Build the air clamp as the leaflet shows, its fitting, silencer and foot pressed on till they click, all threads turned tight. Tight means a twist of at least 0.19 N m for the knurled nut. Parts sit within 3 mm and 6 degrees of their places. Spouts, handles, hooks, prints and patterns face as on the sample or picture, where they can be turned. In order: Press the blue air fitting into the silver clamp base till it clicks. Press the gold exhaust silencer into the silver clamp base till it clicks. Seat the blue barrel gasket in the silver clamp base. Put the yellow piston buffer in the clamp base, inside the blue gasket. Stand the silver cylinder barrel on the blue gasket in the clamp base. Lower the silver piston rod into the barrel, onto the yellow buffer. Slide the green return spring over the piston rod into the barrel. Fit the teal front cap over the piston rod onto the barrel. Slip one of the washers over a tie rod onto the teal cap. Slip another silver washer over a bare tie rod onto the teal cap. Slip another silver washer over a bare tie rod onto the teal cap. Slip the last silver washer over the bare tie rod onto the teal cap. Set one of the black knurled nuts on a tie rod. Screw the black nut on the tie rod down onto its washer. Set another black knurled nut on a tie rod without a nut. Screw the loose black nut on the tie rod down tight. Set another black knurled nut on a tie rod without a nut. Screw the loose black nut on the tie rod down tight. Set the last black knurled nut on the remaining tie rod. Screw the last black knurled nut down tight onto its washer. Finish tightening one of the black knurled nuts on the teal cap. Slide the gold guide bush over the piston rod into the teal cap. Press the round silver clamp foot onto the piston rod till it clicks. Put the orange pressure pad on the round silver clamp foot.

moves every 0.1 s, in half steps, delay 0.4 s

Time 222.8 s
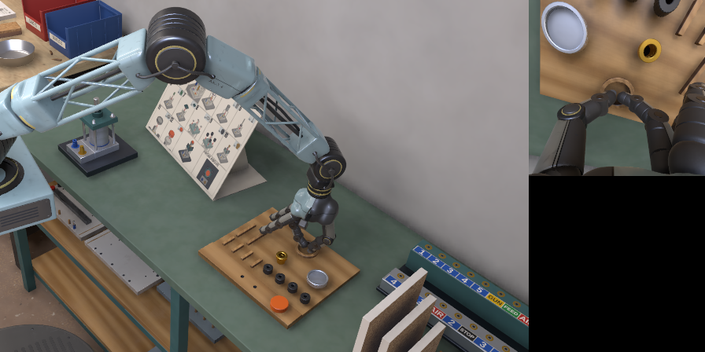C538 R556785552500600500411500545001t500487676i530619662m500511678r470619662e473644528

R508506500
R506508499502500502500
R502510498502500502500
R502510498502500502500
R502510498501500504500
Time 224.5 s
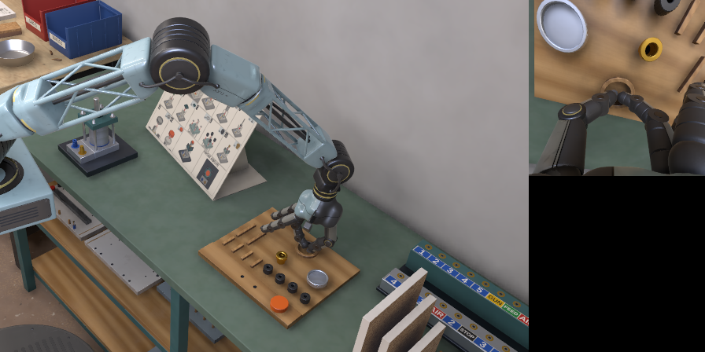C538 R557786553494600503411493545000t500488676i530619662m500511678r470619662e476648525

Rt500511494m500491496
R500508502t500507496m500491496
Rt500506497
Rm500491496
hold
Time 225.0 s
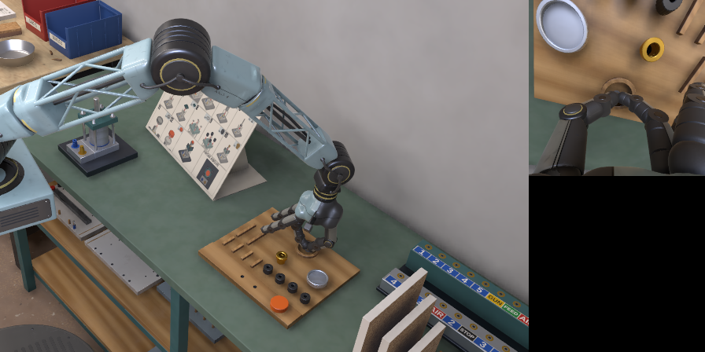C538 R557787552493600503411493545000t500492673i530619662m500510677r470619662e476649525

hold
R500510502500500498500
R500510502499500496500
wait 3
Rm500486492
R500512500
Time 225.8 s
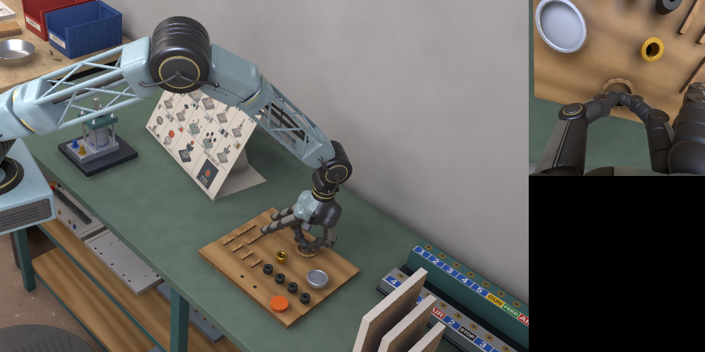C538 R557787552496600502411495545000t500492673i530619662m500510677r470619662e476648526

Rm500485492
Rm500485492
hold
hold
Rm500486493
hold
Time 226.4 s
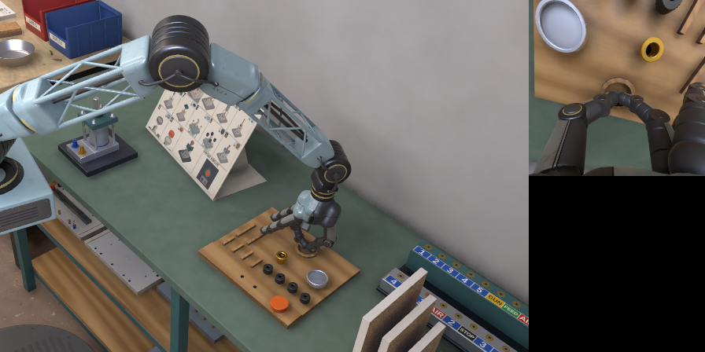C538 R557787553496600502411495545000t500491673i530619662m500509676r470619662e475647526

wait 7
R502508500
R502506500
R502502500
R500500500
R502498500
R502496500
R504494501
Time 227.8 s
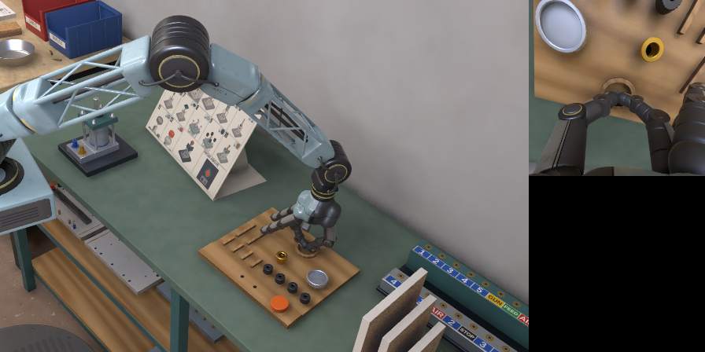C538 R557787553496600502411495545000t500491673i530619662m500509675r470619662e475647526

R502496500
hold
R502502498
hold
hold
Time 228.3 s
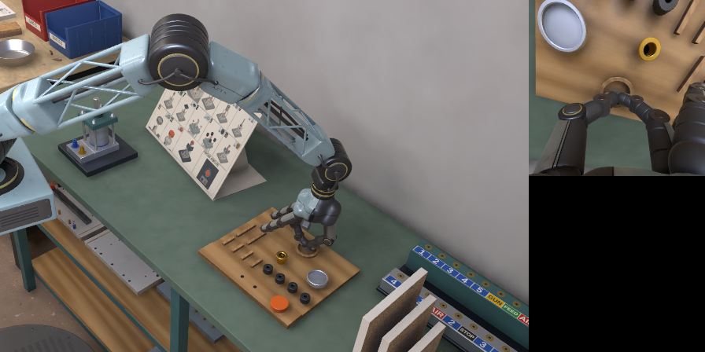C538 R557785553495600502411495545000t500491673i530619662m500509675r470619662e475646526

hold
R500508500495500493500t500473500i500506495m500529499r500506495
R498512500494500489500t500466492m500531492
R498508502496500489500t500472487m500526488
Rt500485486m500508487
R505506497498500500500t500499491m500496492
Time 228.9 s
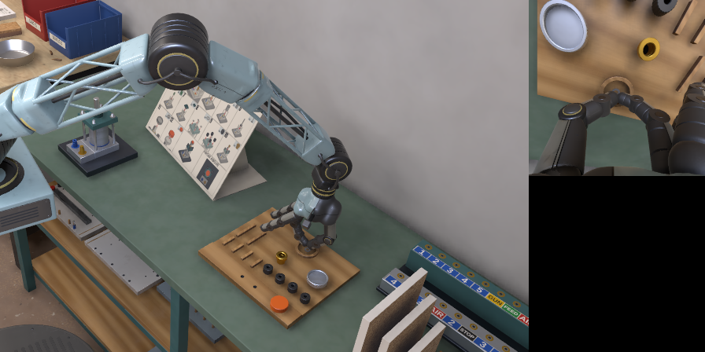C538 R557785553495600502411495545000t500491673i530619662m500509675r470619662e475646526

Ri500501499m500491496r500501499
Rt500503499m500490499
Rt500504501m500494500
Rt500506501m500496500
Rt500503501m500499500
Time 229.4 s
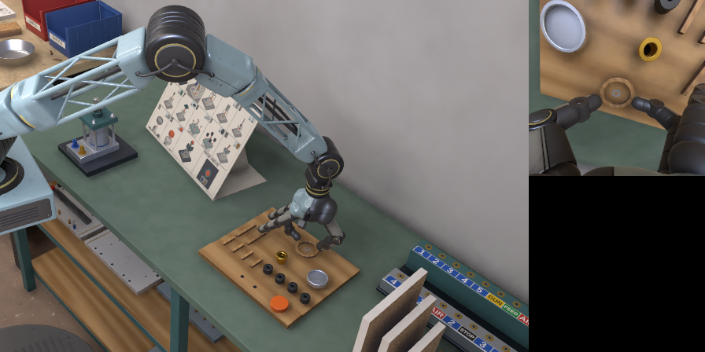C538 R556786552502600499411502546044t500465659i530624658m500533661r470624658e473643528

Rt500502500i500500499m500497499r500500499
Ri500502498m500499500r500501498
R502506498t500503500m500498500
R503510496502500502500t500501500i500504497m500498500
R503514496t500503499i500501499m500495498r500503498
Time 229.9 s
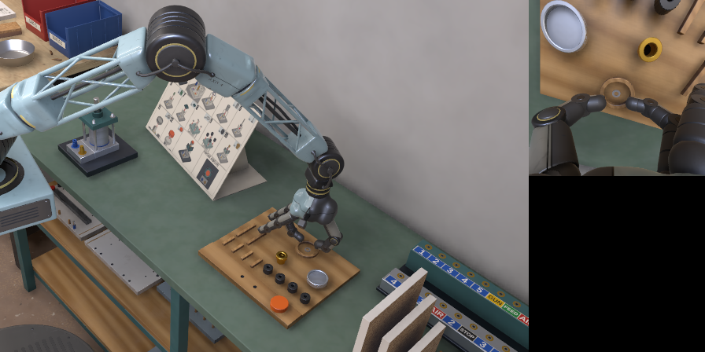C538 R556786553501600499411502546029t500472658i530623659m500524660r470623658e473643529

R505514497502500502500t500502500i500502498m500499500r500505495
R504512499t500501500m500499500
R502508498t500502500i500502498m500502501
Rr500502498
hold
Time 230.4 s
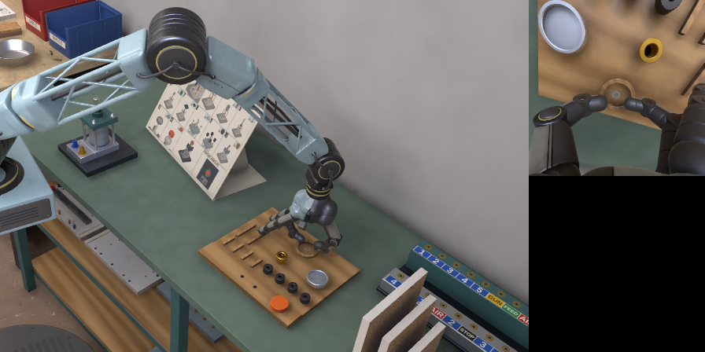C538 R556787552501600499411501546024t500473658i530623659m500521660r470620662e474644528

hold
hold
R502504500
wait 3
Rt500502502m500498501
hold
Rt500502502
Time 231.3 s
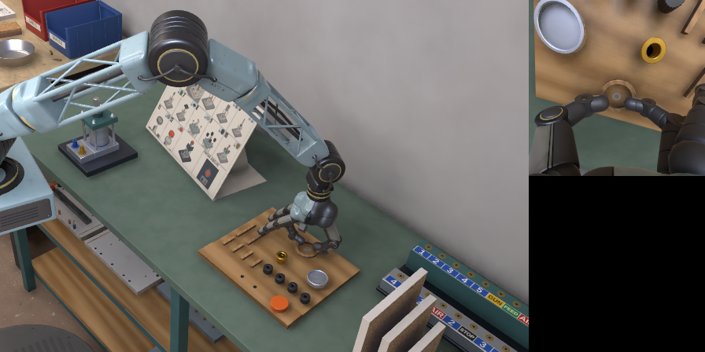C538 R557788552500600500411500546021t500476659i530625657m500521660r470624657e474645528

R502502500t500502502m500498501
Rt500502502
Rt500502502m500498501
Rt500502502
Rt500502502m500498501
Rt500502502
Rt500502502m500498501
Rt500502502
Rt500503501m500498500
Rt500503501m500498501
Rt500503501
Rt500504500m500498500
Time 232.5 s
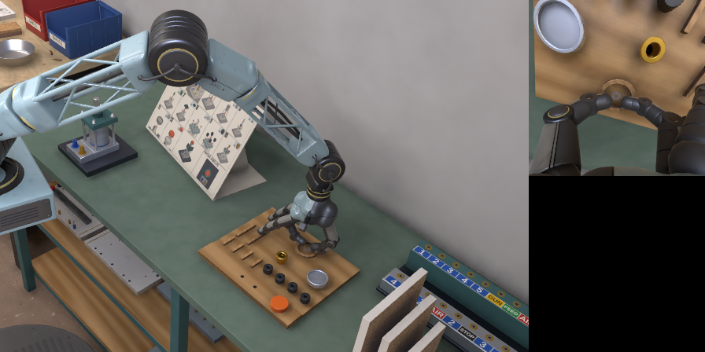C538 R557788553500600500411500546012t500481664i530625657m500516663r470624657e474645528

Rt500504500m500498501
Rt500504500
Rt500504500m500498501
hold
Rm500498501
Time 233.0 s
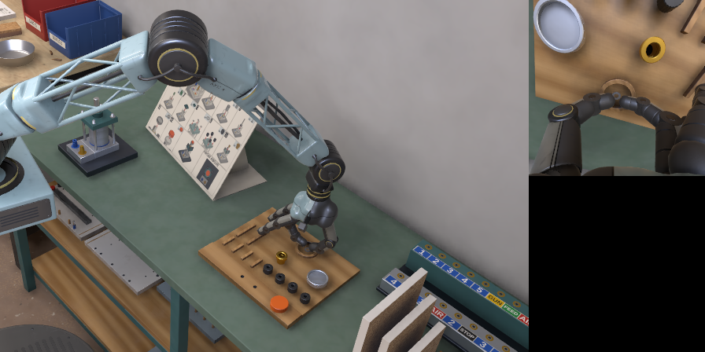C538 R557788553500600500411500546005t500485665i530625657m500514664r470624657e474645528

Rt500497500
Rt500497500m500498501
hold
Rt500497500
Rt500497500m500499501
Rt500497501m500500501
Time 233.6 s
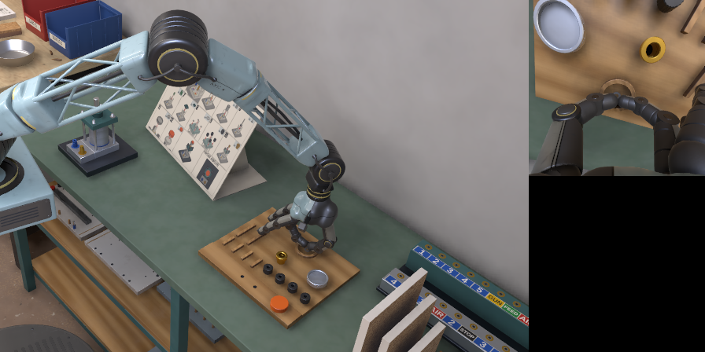C538 R557788553500600500411500546000t500489665i530625657m500511665r470624657e474645528

Rt500497501
Rm500501501
Rt500498500
Rt500497500m500501501
Rm500501501
Rt500497500m500501501
Rt500498500m500501501
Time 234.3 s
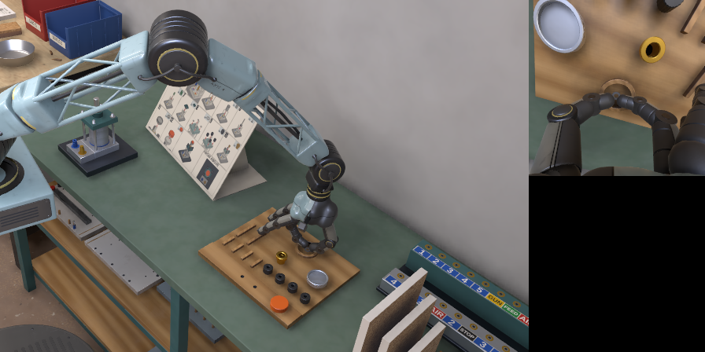C538 R556788553500600500411500546004t500483666i530625657m500511668r470624657e474645528

Rm500501501
Rt500499499m500501501
R504502499t500500499m500501501
R504500499t500501499m500501501
Rt500501500m500501501
R502502500t500501501m500501501
Rm500501501
Rt500500501m500501501
Rt500502501m500498500
Rt500502501m500498500
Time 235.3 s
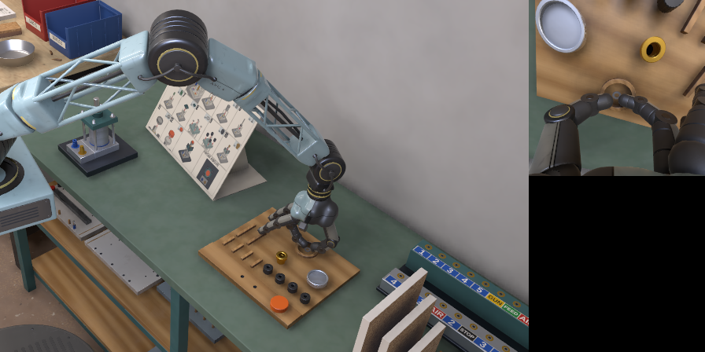C538 R557788553500600500411500546008t500482664i530625657m500513670r470624657e474645528

Rt500502502
Rt500502502m500498501
hold
Rt500502502
Rm500500501
Rt500502502m500501501
hold
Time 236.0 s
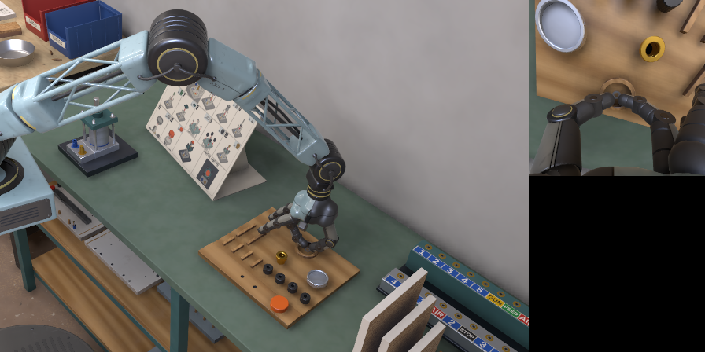C538 R557787553500600500411500546004t500484668i530625657m500511671r470624657e474645528

Rt500502501m500501501
Rt500500502m500501501
Rt500499502m500501501
Rt500497502m500501501
Rt500495503m500501501
R502508498t500496502
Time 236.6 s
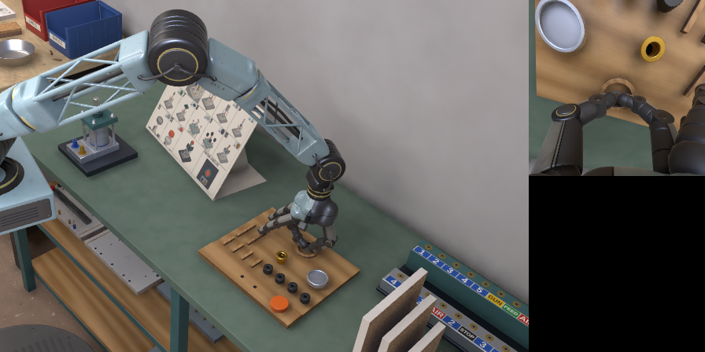C538 R557787553500600500411500546001t500487671i530625657m500512673r470624657e474645528

R502510498m500501501
R502512498e490482531
Rm500501501e490482531
hold
Rm500502501
hold
Rt500501501m500499500
hold
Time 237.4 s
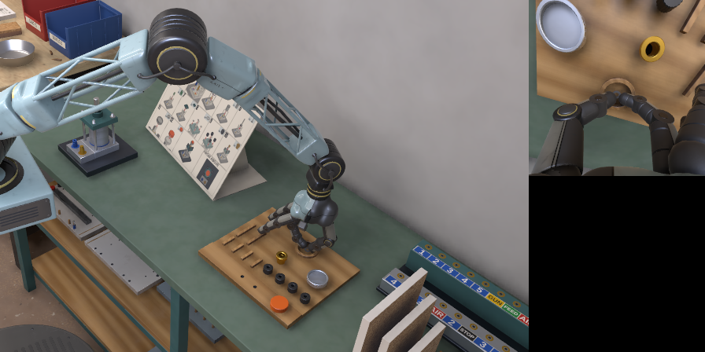C538 R557787553501600500411501546003t500487671i530625657m500513674r470624657e474645529

hold
hold
R500512500t500499500
hold
hold
hold
hold
Rt500500501
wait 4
Rm500499500
hold
hold
Rt500494504m500492496
Rt500496504
Rt500510496m500492496
Rt500514492m500492496
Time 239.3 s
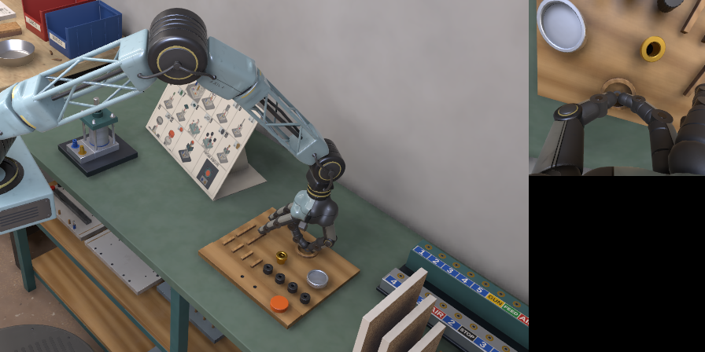C538 R557787553501600500411501546000t500488671i530625657m500512674r470624657e474645529

hold
Rm500492496
Rm500492496
hold
Rm500492496
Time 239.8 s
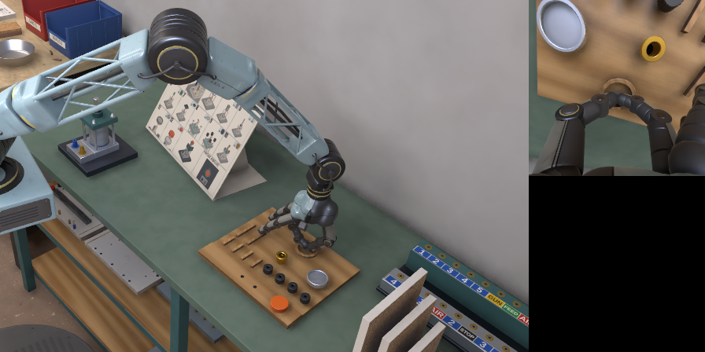C538 R557787553501600500411501546000t500491671i530625657m500509672r470624657e474645529

Rm500492496
hold
Rm500492496
hold
Rm500492496
R500504498m500492496
R500500498
R502496498m500492496
R504494501m500492496
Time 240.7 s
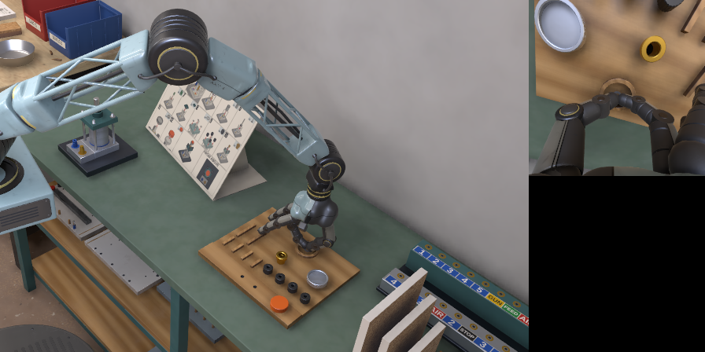C538 R557788553500600500411500546000t500492669i530625657m500510671r470624657e474645529

R504494501
R502496498m500492496
R502496498
R502498498m500492496
hold
